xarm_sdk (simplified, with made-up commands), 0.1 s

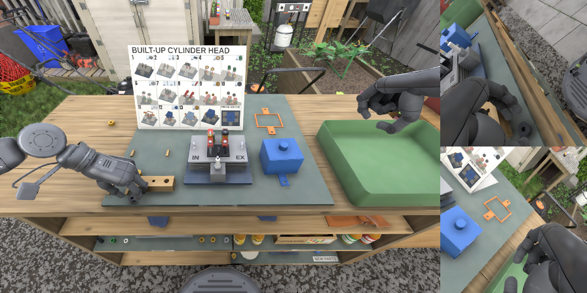R 369 -327 248, 0 -1 -100, 97 26 0, 9, tips 17 29 107, 18 64 108, 6 44 74, -10 40 66, -21 39 59. L 311 249 46, 0 0 -100, 0 100 0, 32, tips 16 -23 124, 24 -70 125, 6 -71 125, -9 -40 66, -22 -39 60. Base. Head 0 45. Camera 69 -2 498, 68 0 -73, 0 -100 0
right.set_servo_cartesian([369.1, -326.6, 247.7, -179.7, 0.4, 105.0])
right.set_gripper_position(84)
right.move_thumb(17.2, 29.3, 106.7)
right.move_index(18.0, 64.1, 108.2)
right.move_middle(6.3, 43.6, 73.9)
right.move_ring(-9.9, 40.1, 66.0)
right.move_little(-21.4, 39.4, 59.1)
left.set_servo_cartesian([310.9, 248.7, 46.3, -179.9, -0.1, 179.9])
left.set_gripper_position(286)
left.move_thumb(15.6, -23.3, 124.0)
left.move_index(24.0, -70.4, 125.1)
left.move_middle(5.8, -70.7, 125.0)
left.move_ring(-9.5, -40.4, 65.8)
left.move_little(-21.6, -39.1, 59.7)
base.move(0.0, 0.0, 0.0)
head.move(0.0, 45.1)

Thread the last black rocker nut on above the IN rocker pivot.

right.set_servo_cartesian([369.2, -326.5, 247.8, -179.7, 0.3, 105.0])
right.set_gripper_position(81)
right.move_thumb(17.1, 29.3, 106.7)
right.move_index(17.6, 63.7, 108.1)
right.move_middle(6.3, 43.5, 73.5)
right.move_ring(-9.9, 40.0, 66.1)
right.move_little(-21.2, 39.3, 59.1)
left.set_servo_cartesian([310.9, 248.3, 32.8, -179.9, -0.1, 179.9])
left.set_gripper_position(283)
left.move_thumb(16.1, -23.6, 124.0)
left.move_index(24.0, -70.6, 125.2)
left.move_middle(5.6, -70.3, 125.0)
left.move_ring(-9.5, -40.5, 65.7)
left.move_little(-21.5, -39.1, 59.8)
base.move(-0.1, -0.1, 0.0)
